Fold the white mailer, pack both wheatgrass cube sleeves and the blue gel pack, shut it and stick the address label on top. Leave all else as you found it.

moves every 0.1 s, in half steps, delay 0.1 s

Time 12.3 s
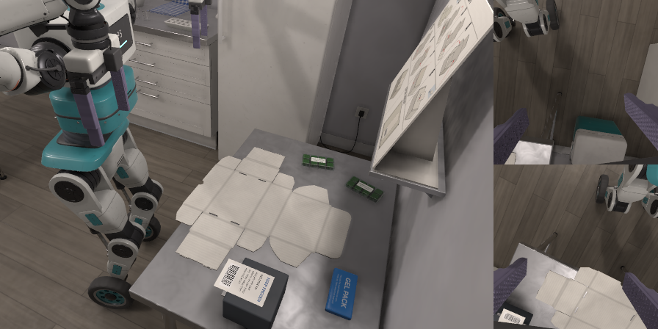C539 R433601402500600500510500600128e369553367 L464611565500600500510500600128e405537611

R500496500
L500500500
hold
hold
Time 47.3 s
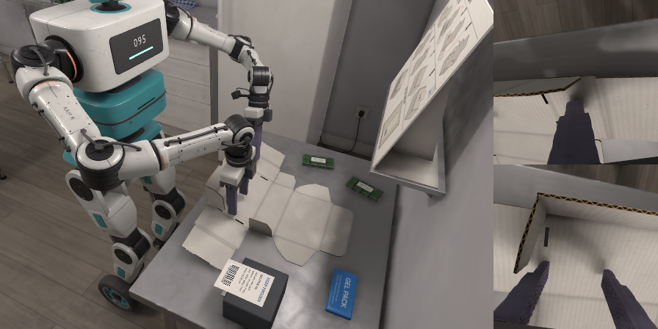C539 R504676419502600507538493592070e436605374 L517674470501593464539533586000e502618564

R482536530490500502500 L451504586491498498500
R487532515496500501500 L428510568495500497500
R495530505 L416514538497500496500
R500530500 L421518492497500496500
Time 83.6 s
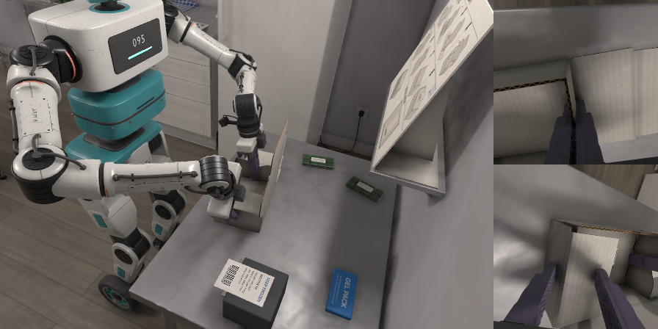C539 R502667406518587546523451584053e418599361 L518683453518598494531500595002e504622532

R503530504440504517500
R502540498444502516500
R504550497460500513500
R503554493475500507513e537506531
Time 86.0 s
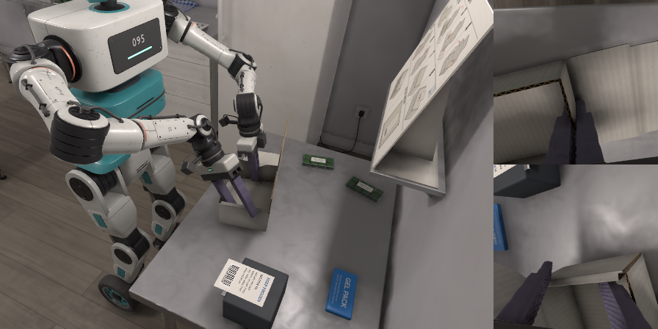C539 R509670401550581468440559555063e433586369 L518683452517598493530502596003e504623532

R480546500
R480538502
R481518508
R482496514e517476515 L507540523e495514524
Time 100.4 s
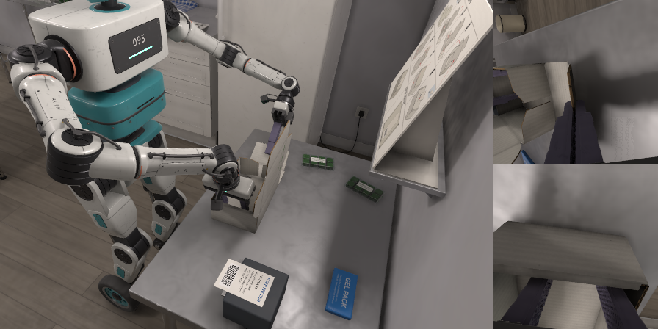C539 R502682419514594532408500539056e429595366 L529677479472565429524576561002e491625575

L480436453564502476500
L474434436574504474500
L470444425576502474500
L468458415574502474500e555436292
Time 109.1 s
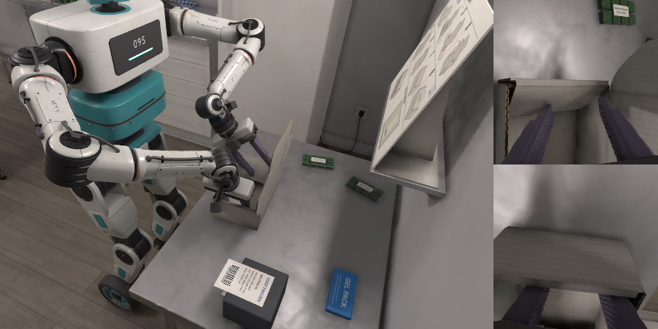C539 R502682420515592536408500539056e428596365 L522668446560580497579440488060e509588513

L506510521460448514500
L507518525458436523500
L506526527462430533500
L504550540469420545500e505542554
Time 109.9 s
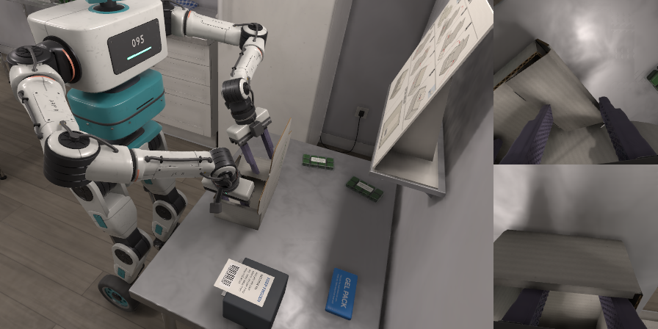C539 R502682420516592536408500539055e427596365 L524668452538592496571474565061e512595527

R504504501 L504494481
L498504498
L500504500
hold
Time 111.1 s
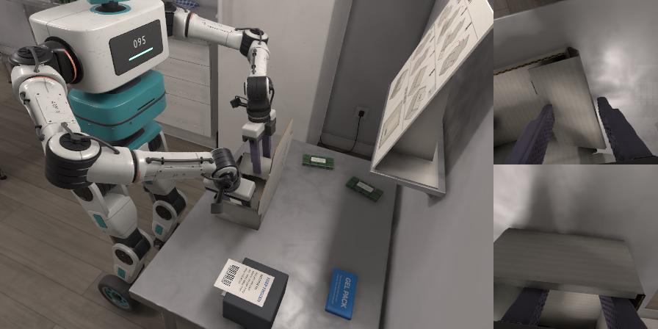C539 R503682420516592537408500540056e428596365 L521670452510599496544499590058e512600530

L495558503503496504510
L509532523504500499500
L519512543505502497500
L520504547507508494500
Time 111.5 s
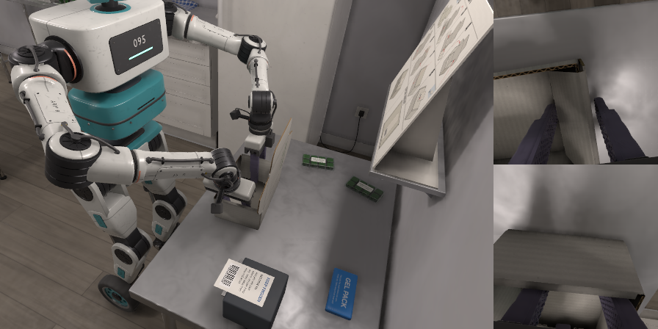C539 R503682420516592537408500540056e428596365 L520681456504600498536500593060e511605532

L518500537506516489500
L514494519502524481500
L513486503502536471500
L512472491508552460500
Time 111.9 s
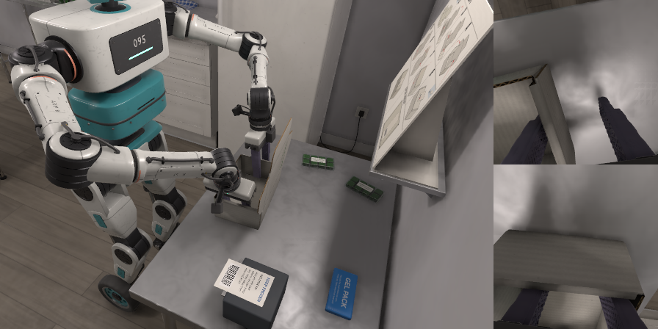C539 R503682420516592537408500539056e428596365 L523680462515599499549493587061e512603537

L510458481514566452500e508460478
L507444476524570448500
L505442476532570450500
L501454477540566465500
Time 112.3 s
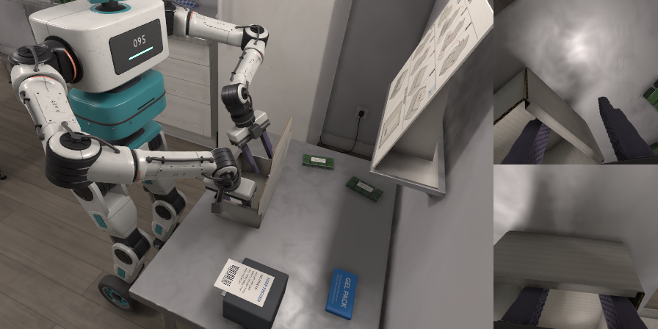C539 R503682420516591537408500539056e428596365 L525670457548587495576461552061e513595530

L500472480546562478500
L502490481549560488500e494460452
L501502485542548495500
L503504493524526499500
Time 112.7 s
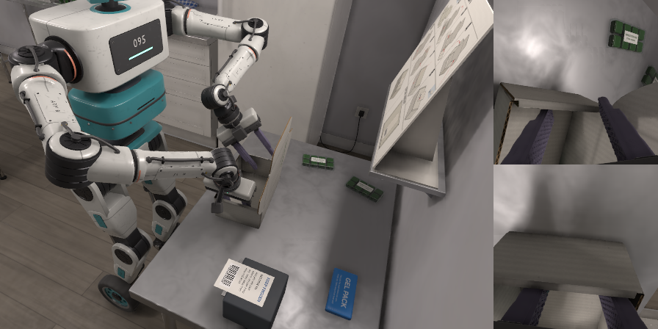C539 R503682420516592537408500539056e428596365 L524666453559580497580440497061e512587520

L502502500
hold
hold
hold
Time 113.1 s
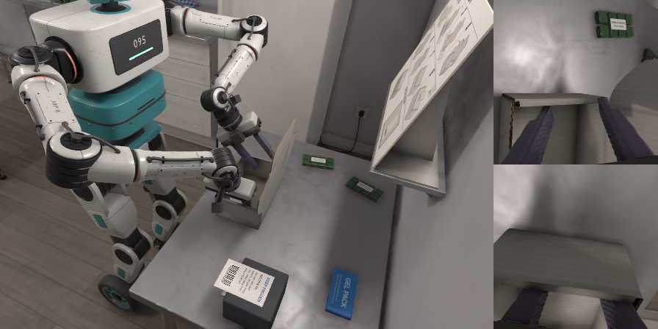C539 R503682420516592536408501539056e428596365 L525666452560580498580441488060e511587519

hold
R499504494 L506508509500502500500
R498504490 L512514516500504500500
R499504486 L513518522
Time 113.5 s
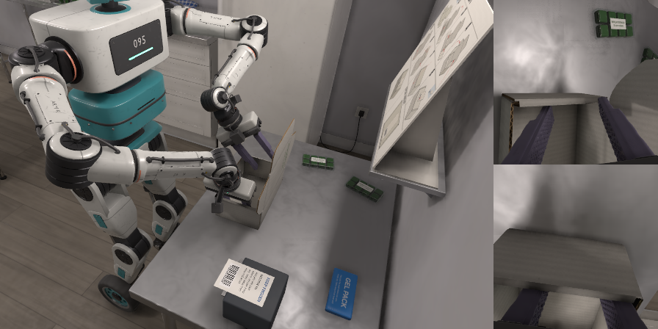C539 R503682420516592537408501539056e428596365 L525666452560580496579440487060e512587521

R499504484 L516520525
R498506482 L514520526
hold
hold
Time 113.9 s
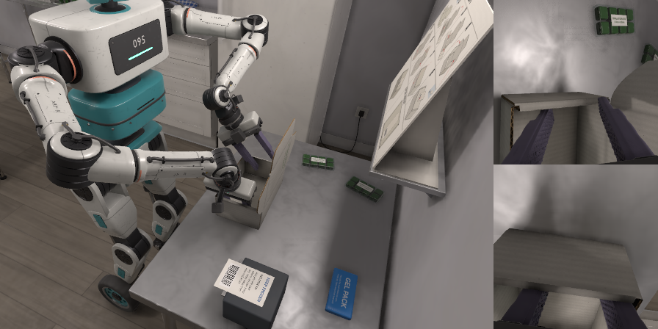C539 R504682420516592536408501539056e428596366 L525667452559580493579441487060e512587523

hold
L515526523
L515536523
L515544523
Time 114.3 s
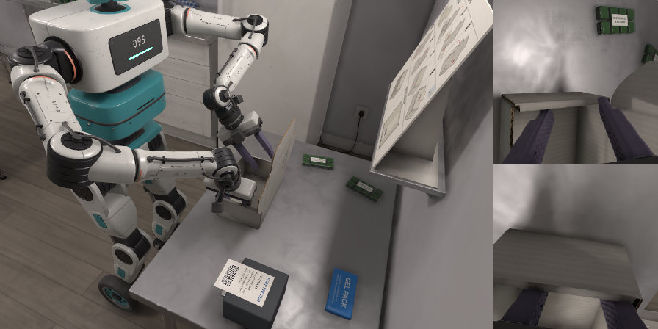C539 R503682420516592536408501539056e428596366 L525667452559581493580441487060e512587523

L515544521
R496504482 L513550522
L512556520
L511554522
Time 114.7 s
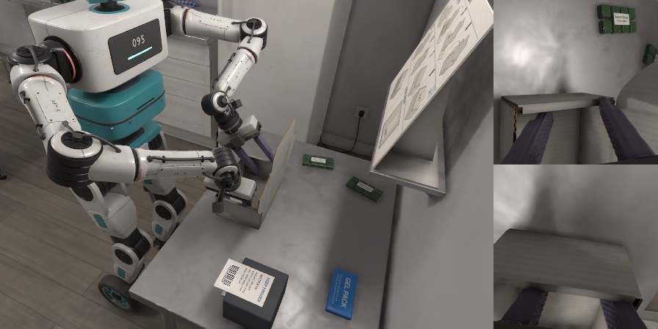C539 R504682420516592536408501539056e429596366 L526670452562578493577437488062e512590521

R499506484 L510550520
R502504489 L507530515
R505502497 L506508507
R509500504 L502494500
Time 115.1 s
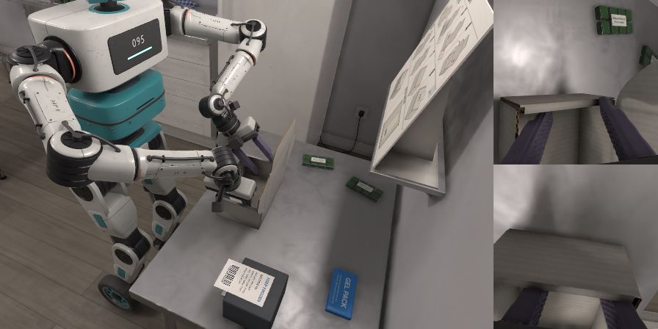C539 R503682420516592535408501539056e429596366 L526670452563577494576437487062e512590520

R510498508 L499486494e498484492
R506496509 L493488487e497484486
R503498505502500500500 L490496484
R500500502 L496502489
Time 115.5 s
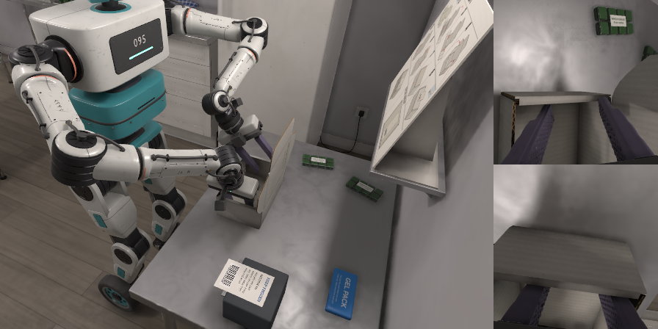C539 R505682421516592536408500539056e430596367 L525668451560580497579440486060e511588518

hold
hold
hold
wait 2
R498500498 L498500500
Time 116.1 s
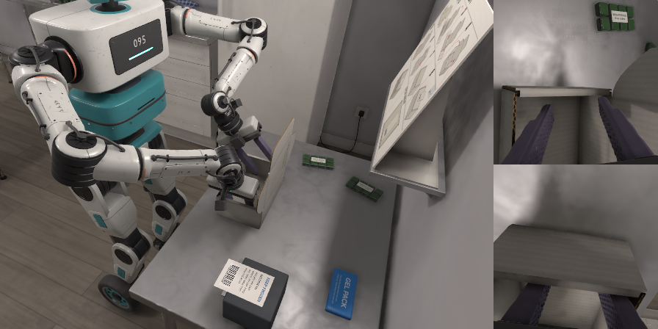C539 R505682421516592537408500539056e430596367 L525668450560580497579441486060e511588517

L498498502
hold
R500500500
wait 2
R503454495 L473464506500502502500
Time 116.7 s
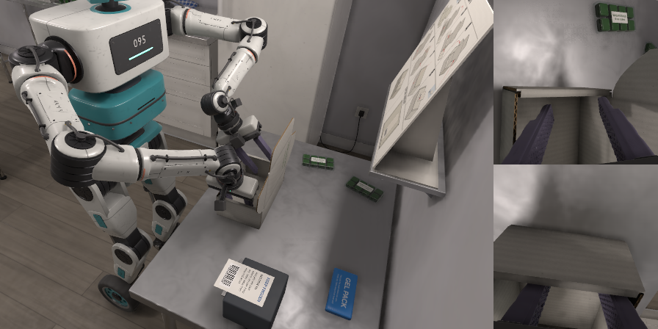C539 R505682421516592536408500539056e429596367 L525668450560580497579441486060e511588518

R508410490e496450491 L446430517502506502540
R502392479 L451426547511520502500
R490402470500502502500 L469440576517534505500
R484422454499522504500 L482450592520542508500
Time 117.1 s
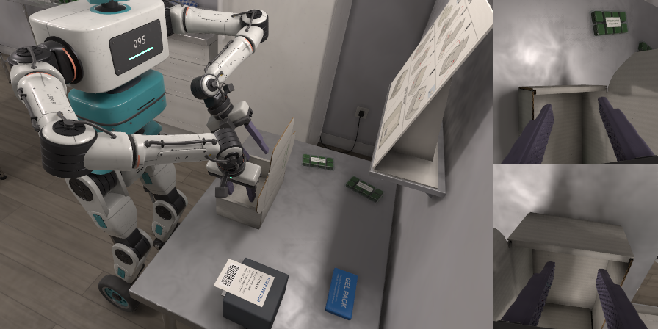C539 R505663418516592536408501540056e426586363 L516655457558581494578443475077e513578527

R481446447497544507500 L490458598524544509500
R479472441496558509500e452466477 L507472601526546509500
R481490439496566511500e462472483 L526486597524548509500
R481498441496570511500e469478488 L558506572524550509500
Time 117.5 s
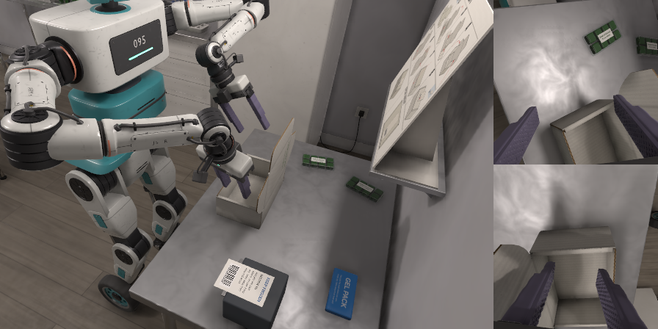C539 R501653405523594527428497569056e416579358 L516647478550586490566455440100e511571556

R479500441496572511500e469478490 L584524538526552509500
R481502437496572511500 L596532509526552509500
R479502437497572513500 L600534489524550507500e505504487
R477500441497572513500 L600536481522546506500e513502465
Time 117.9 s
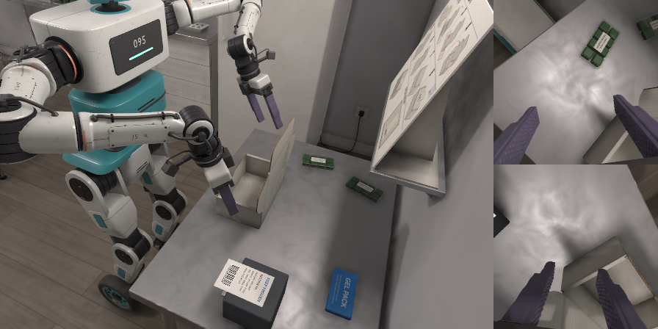C539 R496653392526596511475496597056e410575357 L534652485539591489540473412100e508572564

R477500441494572511500 L598536479522546506500
R475500440494572511500 L598538479522546506500
R476500446496566511500 L597538478522546506500
R487500466497540507500 L595536478522544506500
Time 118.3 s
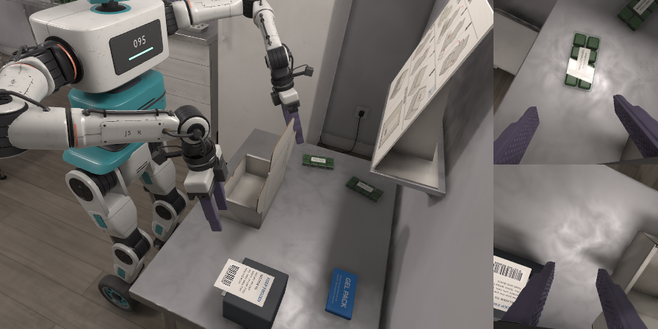C539 R491653379519598495529499596056e409573357 L556660481531595492508490401100e512576552

R496500489 L592534479520542506500
R500500500500502500500 L558522486511528504500
L519508494504510499500
hold
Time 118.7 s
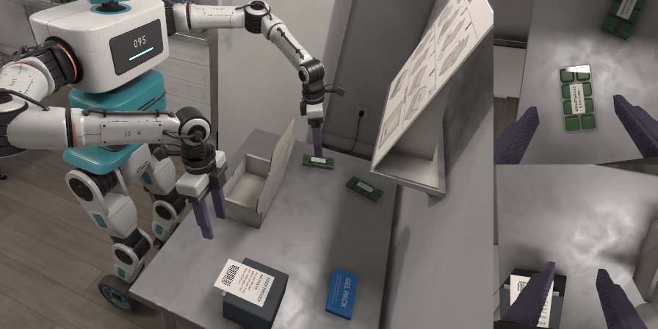C539 R490653376516598492540500592056e409573357 L572666477525597496483501401100e514581540

hold
R500500500
hold
L500516500
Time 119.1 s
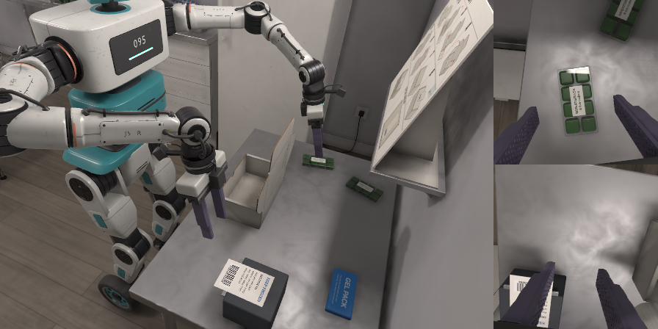C539 R490653376516598493540500592056e409573357 L572665477526596497483501401100e514581540

L504546499e501516485
L508566498e502530481
L507566496e500534480
L506552499500500500497e500532482
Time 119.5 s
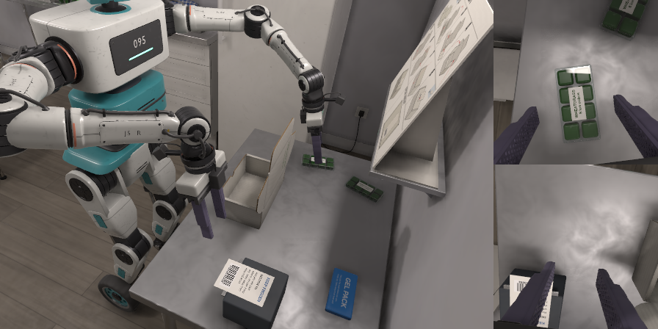C539 R490653376516598493540500592056e409573357 L573676477526597497483501401100e514587537

L504536499
L502522500
L502510500
hold
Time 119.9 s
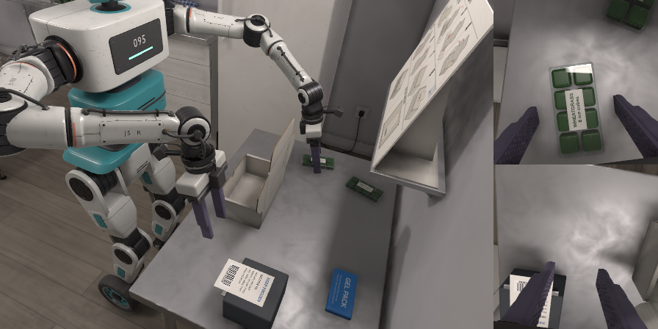C539 R490653376516598493540500592056e409572357 L574683477526596497483501401098e514591535

L500500500500500500497
hold
L500500500500500500497
hold
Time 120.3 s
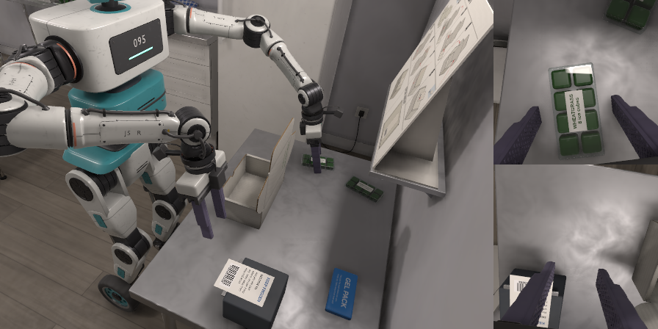C539 R490653376516598493540500592056e409572357 L574683477526596497483501401094e514591535

L500500500500500500497
hold
L500500500500500500497
hold
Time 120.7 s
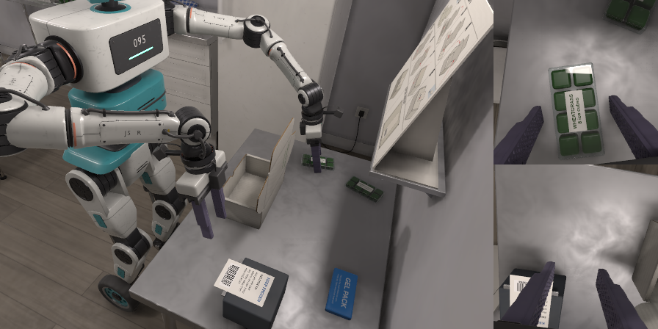C539 R490653376516598493540500592056e409572357 L574683477526596497483501401085e514591535

L500500500500500500497
hold
L500500500500500500497
hold
